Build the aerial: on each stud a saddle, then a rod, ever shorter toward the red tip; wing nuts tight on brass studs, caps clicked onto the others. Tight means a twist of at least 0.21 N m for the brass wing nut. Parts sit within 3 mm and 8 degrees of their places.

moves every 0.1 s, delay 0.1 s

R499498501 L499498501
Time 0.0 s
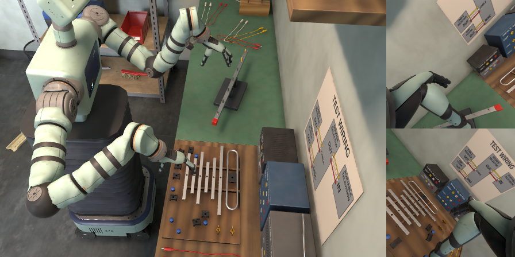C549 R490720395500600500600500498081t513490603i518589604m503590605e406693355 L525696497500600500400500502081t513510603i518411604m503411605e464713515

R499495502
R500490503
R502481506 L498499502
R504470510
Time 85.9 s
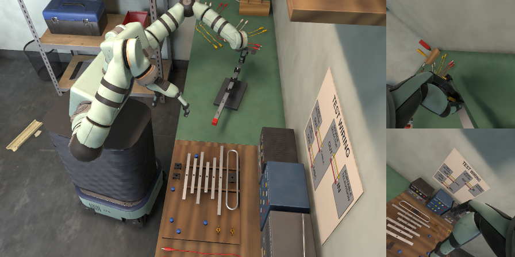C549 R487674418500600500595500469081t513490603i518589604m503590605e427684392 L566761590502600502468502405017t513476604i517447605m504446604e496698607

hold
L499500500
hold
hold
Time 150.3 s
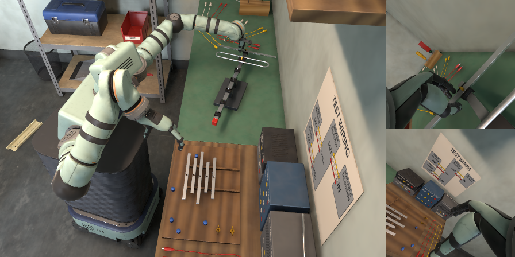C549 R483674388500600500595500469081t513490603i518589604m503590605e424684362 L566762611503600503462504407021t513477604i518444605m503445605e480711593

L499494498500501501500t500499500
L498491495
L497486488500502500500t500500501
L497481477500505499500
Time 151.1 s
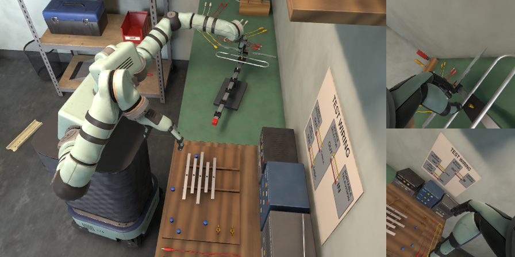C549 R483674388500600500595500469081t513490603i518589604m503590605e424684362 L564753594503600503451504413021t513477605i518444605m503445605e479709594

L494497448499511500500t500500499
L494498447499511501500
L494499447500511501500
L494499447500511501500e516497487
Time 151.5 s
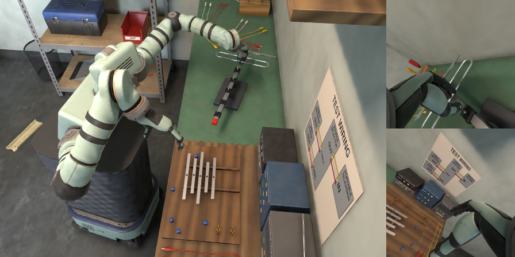C549 R483674388500600500595500469081t513490603i518589604m503590605e424684362 L562752571503600502437503422021t513477604i518444605m503445605e481708592

L494499447499511501500
L494498447499511501500
L494498448499510501500
L494498448499510500500
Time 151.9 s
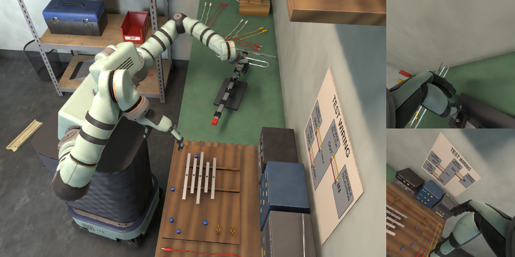C549 R483674388500600500595500469081t513490603i518589604m503590605e424684362 L560752547502600502425503434021t513477604i518444605m503445605e487707587

L494499448499511500500
L494500448499511501500
L494502448500511501500
L494505449500511500500
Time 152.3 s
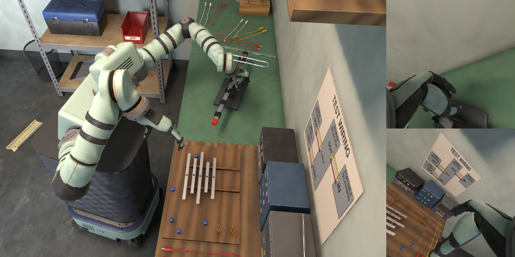C549 R483674387500600500595500469081t513490603i518589604m503590605e424684362 L557753521501600501414502448021t513477604i518444605m503445605e498707574

L494507449499510500500
L494507449499510500500
L494507449499511500500
L494507449499511500500
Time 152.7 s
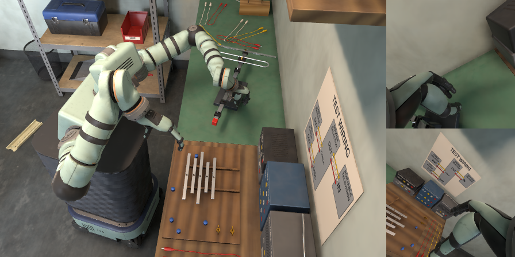C549 R483674387500600500595500469081t513490603i518589604m503590605e424684362 L555756501501600501408501461021t513477604i518444605m503445605e505709564

L494508449499511500500
L494508449500511500500
L494507450500510500500
L494507450499510500500
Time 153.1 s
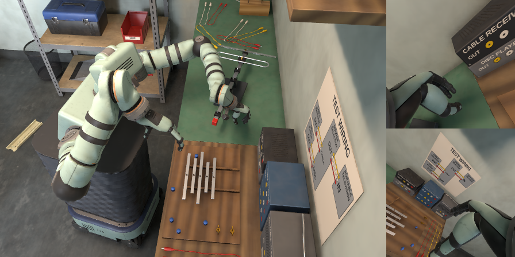C549 R483674387500600500595500469081t513490603i518589604m503590605e424684362 L553761478500600501403501476021t513477604i518444605m503445605e511712548

L494507450499511500500
L494508450499511500500
L495507450499511500500
L495507450499511500500
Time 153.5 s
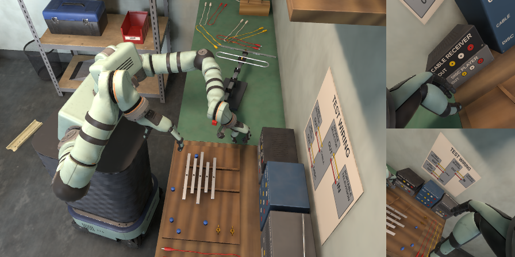C549 R483674387500600500595500469081t513490603i518589604m503590605e424684362 L550764456499600501400499492021t513477604i518444605m503445605e514716530

L495508453499510499500
L495508458499509499500
L496507468499507499500
L498506480499505499500
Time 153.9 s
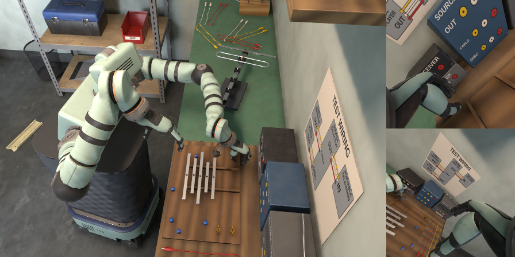C549 R483674387500600500595500469081t513490603i518589604m503590605e424684362 L548768435499600501400499507021t513477604i518444605m503445605e512721513

R499498502 L499504491
L499501498
hold
L500498501500500500500
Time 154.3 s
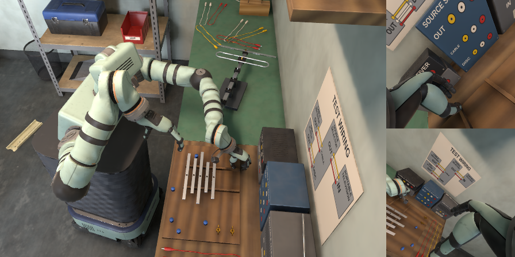C549 R483674387500600500595500469081t513490603i518589604m503590605e424684362 L547770431500600500400500510021t513477604i518444605m503445605e511723508

hold
L499498502
B496499500
B484496500
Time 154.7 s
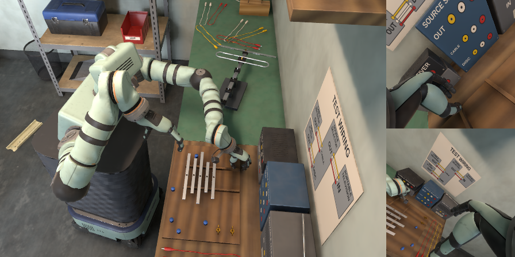C549 R483674387500600500595500469081t513490603i518589604m503590605e424684362 L548770431500600500400500510021t513477604i518444605m503445605e511723508

B469492500
B459490500
L493494501 B458490500
B464491500
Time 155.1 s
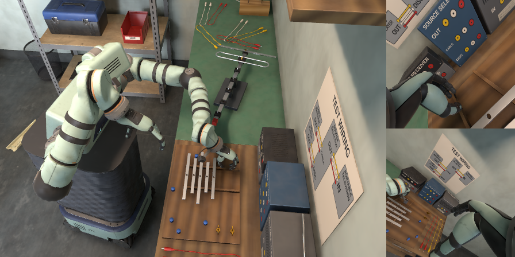C549 R468673388500600500595500469081t513490603i518589604m503590605e411684363 L532769432500600500400500510021t513477604i518444605m503445605e499723509

B478495500
hold
L506503501
hold
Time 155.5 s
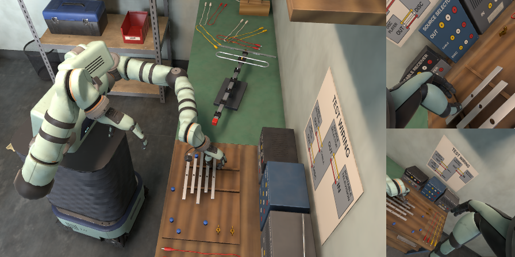C549 R461674389500600500595500469081t513490603i518589604m503590605e402685364 L525771433499600500400499510021t513477604i518444605m503445605e488724509

hold
hold
hold
hold
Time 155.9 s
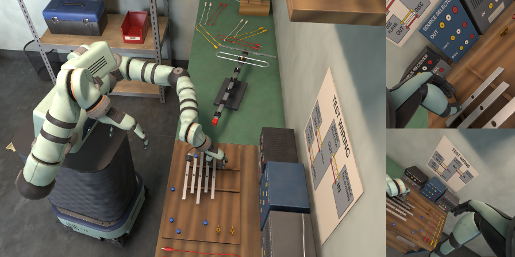C549 R460673389500600500595500469081t513490603i518589604m503590605e401684363 L524770433500600500400500510021t513477604i518444605m503445605e488723509

hold
hold
hold
L498500501
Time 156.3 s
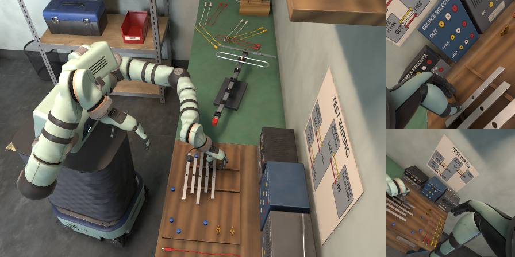C549 R461674389500600500595500469081t513490603i518589604m503590605e401684364 L525771433499600500400499510021t513477604i518444605m503445605e488723509

L499504500
L500509501
L500513501
L499514501
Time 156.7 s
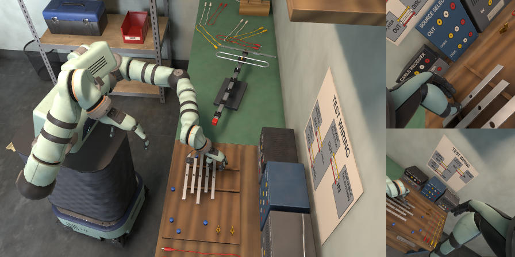C549 R461674389500600500595500469081t513490603i518589604m503590605e401684363 L525774432500600500400500510021t513477604i518444605m503445605e488725509

L498513501
L498508501
L499503501
L499502502
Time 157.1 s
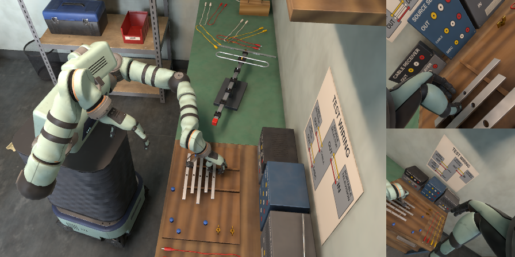C549 R461674389500600500595500469081t513490603i518589604m503590605e401684364 L525779432500600500400500510021t513477604i518444605m503445605e488728509

L499502502
hold
hold
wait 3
L499498503
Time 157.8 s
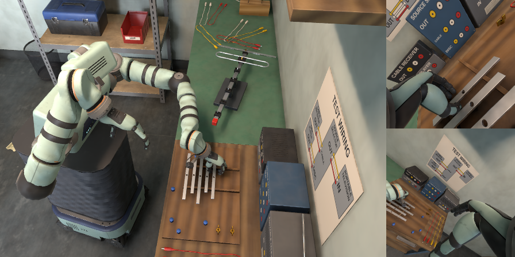C549 R461674389500600500595500469081t513490603i518589604m503590605e401684364 L525780432500600500400500510021t513477604i518444605m503445605e488729509

hold
hold
hold
Lt500497500i499505500m500504500
Lt500496500m500505500
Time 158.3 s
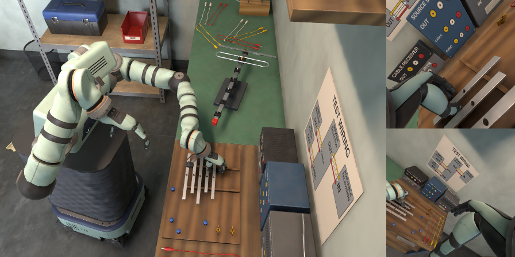C549 R461674389500600500595500469081t513490603i518589604m503590605e401684364 L525780433500600500400500510021t513477604i518444605m503445605e488729509

Li500506500m501505500
Lt500497500i500506500m501505500
Lt500497500i500506500m500505500
Lt500501501i500506500m500505500
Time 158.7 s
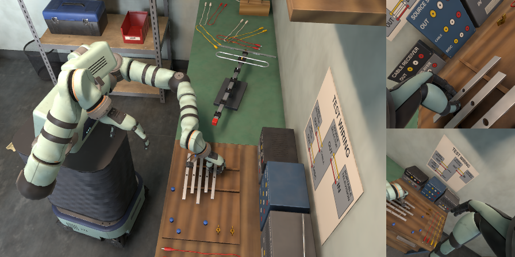C549 R461674389500600500595500469081t513490603i518589604m503590605e401684364 L525780433500600500400500510011t513474604i518451606m504451606e488729509

Lt500495499i500504498m500501499
Lt501486495i499508496m500502498
Lt502478491i499511494m500504497
Lt502480492m500505497
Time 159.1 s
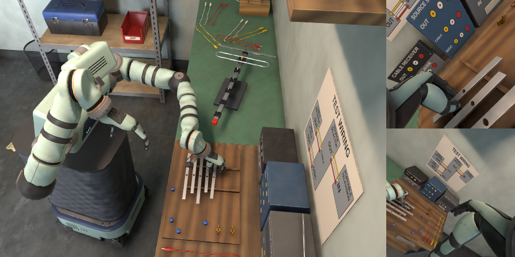C549 R461674389500600500595500469081t513490603i518589604m503590605e401684363 L525780433500600500400500510008t513473604i517453605m503452605e488729509

Lt502481493i499514494m500507497
hold
Lm501507497
hold
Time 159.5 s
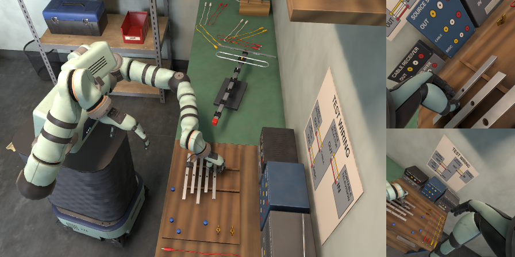C549 R461674389500600500595500469081t513490603i518589604m503590605e401684364 L525780433500600500400500510007t513472604i516453605m503452605e488729509

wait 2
L500495503500499500500
L500490507500498500500
L500483515499495499500
L502477525499492499500
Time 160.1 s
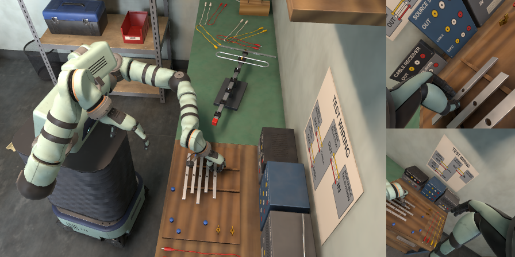C549 R461674389500600500595500469081t513490603i518589604m503590605e401684364 L525778434500600500400500508007t513472604i516453605m504452605e488728510

L503473534500489500500
L503471541500486500500
L504471545500484500500
L504472546501484500500
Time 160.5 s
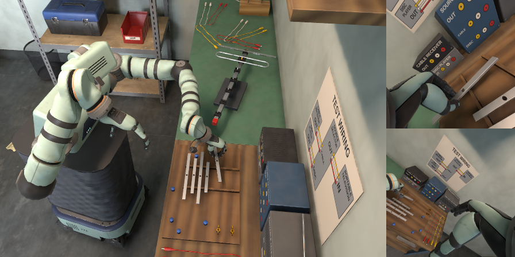C549 R461674389500600500595500469081t513490603i518589604m503590605e401684363 L527768447501600499400501492007t513472604i516453605m504452605e491720521

L504474547501484501500
L505476548501484501500
L505481549501483500500
L504487551501482500500
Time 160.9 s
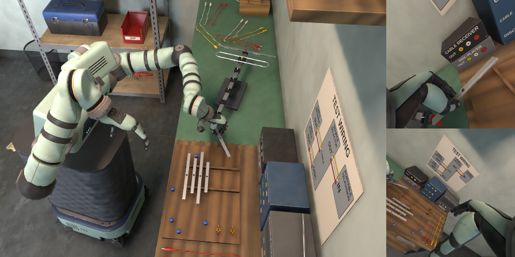C549 R461674389500600500595500469081t513490603i518589604m503590605e401684363 L529757468501600500405501469007t513472604i516453605m504453605e490711534

L505492552501482500500
L505496552501482500500
L505498552501481500500
L505498553501481500500
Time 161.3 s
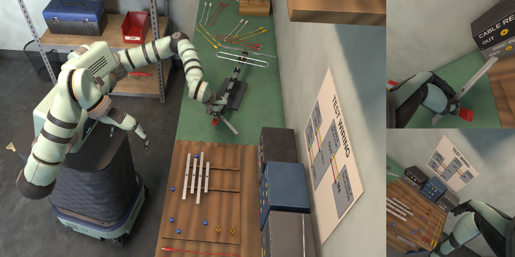C549 R461674389500600500595500469081t513490603i518589604m503590605e401684363 L532754490502600500417502445007t513472604i516453605m504453605e487705548

L505498553501482500500
L505499552501482500500
L505499552501482500500
L504498551501482500500
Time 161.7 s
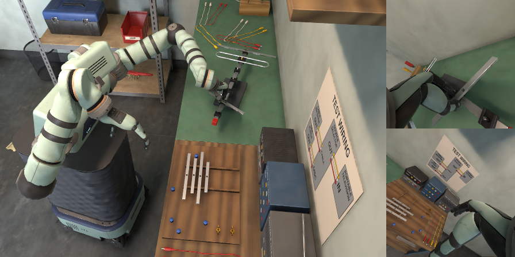C549 R461674389500600500595500469081t513490603i518589604m503590605e401684363 L534754512502600501435502424007t513472604i516453605m504453605e483703560

L504499546501484500500
L503500538501486500500t501481493
L502503527501490500500
R499499500 L501504516500494499500
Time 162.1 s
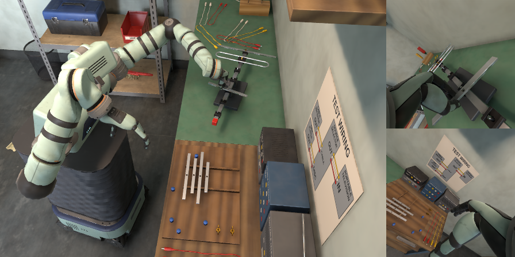C549 R461674389500600500595500469081t513490603i518589604m503590605e401684363 L537755534501600503457503410007t513472604i516453605m504453605e478703569

L500502507
hold
L498498500501500500500
hold
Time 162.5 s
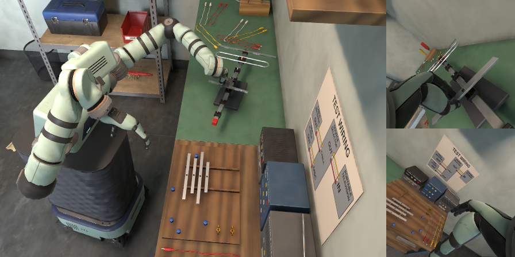C549 R461674389500600500595500469081t513490603i518589604m503590605e401684363 L537756537502600502460503408007t512472604i516453605m504452605e478703570

hold
hold
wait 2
L499499499
hold
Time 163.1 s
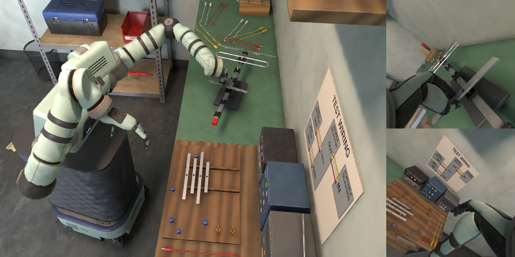C549 R461674389500600500595500469081t513490603i518589604m503590605e401684363 L537756536502600503460504408007t512472604i516453605m504452605e478703570

hold
hold
L500499501499499499500
L501501501499498499500
L501502501499498498500
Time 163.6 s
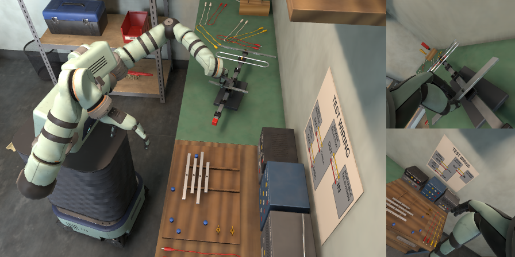C549 R461674389500600500595500469081t513490603i518589604m503590605e401684363 L538757536502600502461503408007t512472604i516453605m504452605e478703570

L500502501499498498500
hold
L499499500
L499500500
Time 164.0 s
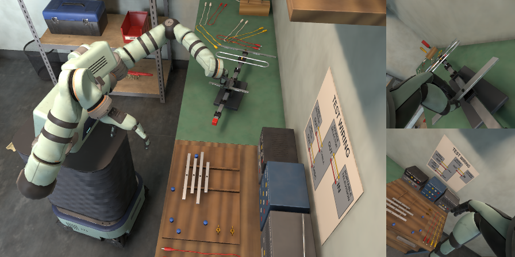C549 R461674389500600500595500469081t513490603i518589604m503590605e401684363 L538758537504600502463503407007t512472604i516453605m504452605e478704570

L499501500
L499501500
L499501500
hold
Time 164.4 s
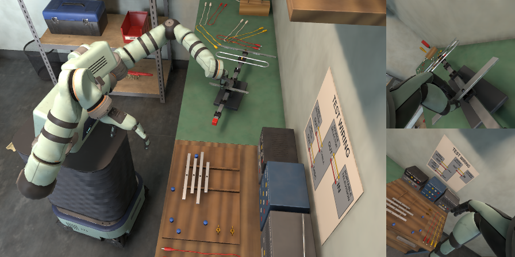C549 R461674389500600500595500469081t513490603i518589604m503590605e401684363 L538759537504600502463503407007t512472604i516453605m504452605e479704570

L499499500
hold
hold
L498500500
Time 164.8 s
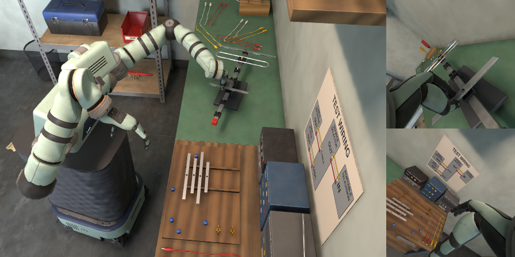C549 R461674389500600500595500469081t513490603i518589604m503590605e401684363 L538759536504600502463503407007t512472604i516453605m504452605e479704570

L498501500
L499501501t500481493m500505498
L499502501
L499502500
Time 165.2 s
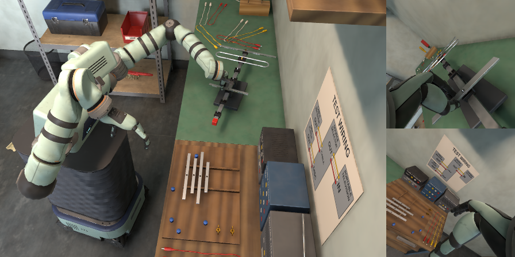C549 R461674389500600500595500469081t513490603i518589604m503590605e401684363 L538760537504600502463503407007t512472604i516453605m504452605e479705570

L499502500
hold
hold
hold
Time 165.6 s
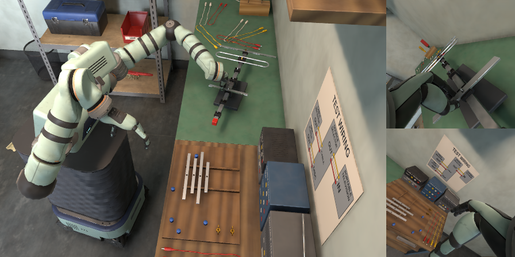C549 R461674389500600500595500469081t513490603i518589604m503590605e401684363 L538762537504600502463503407007t511472604i516453605m504452605e479705570

Lt501490497i501507498m500503499
Lt500501500i500501500m500501500
Li500499500m500499500
Lt500501500i499499500m500498500
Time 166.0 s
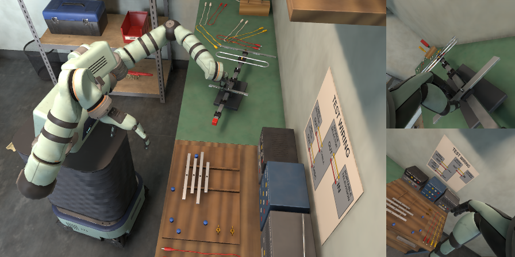C549 R461674389500600500595500469081t513490603i518589604m503590605e401684363 L538762537504600502463503407009t511474604i516452606m503451606e479705570

Lt500501500i499498500m500497500
Lt500502500i499497500m500497500
Lt500505500i500493499m500495500
Lt501503500i502495499
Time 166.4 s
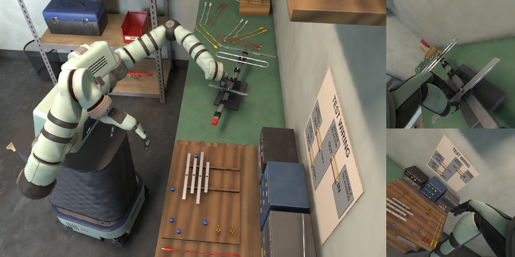C549 R461674389500600500595500469081t513490603i518589604m503590605e401684363 L538762537504600502463503407014t511475604i515449606m503448606e479705570

Lt501501500
hold
hold
hold
L498495499
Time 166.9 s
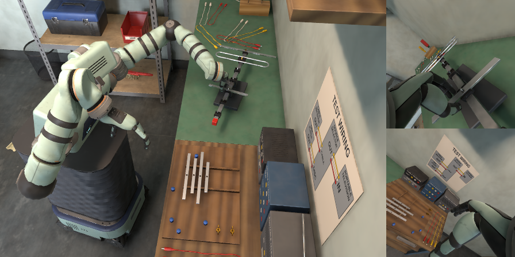C549 R461674389500600500595500469081t513490603i518589604m503590605e401684363 L538762537504600502463503407020t512477604i517445605m503445606e479705570

L498492498
L497489493500503500500i500499500m500499499
L496486483500506500500
L494485472500510500500m500499500
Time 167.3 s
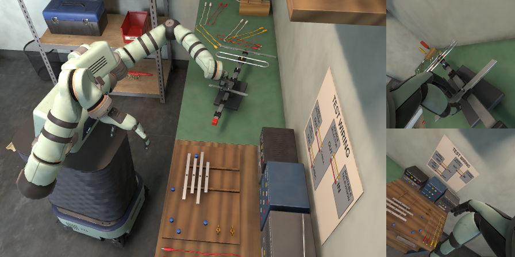C549 R461674389500600500595500469081t513490603i518589604m503590605e401684363 L538758534504600501460503408020t512477604i517444605m503444605e479704570

L492487461500514500500
L490491454500517501500
L490495451499518501500
L490497450499518500500
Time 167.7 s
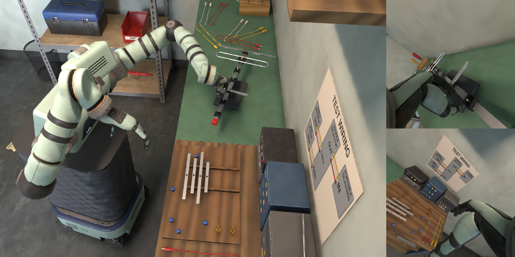C549 R461674389500600500595500469081t513490603i518589604m503590605e401684363 L534754516503600501441503419021t512477604i517444605m503443605e481702563

L489498450500518500500e511507474
L489499450500518501500
L490501450499518501500
L490503450499518500500
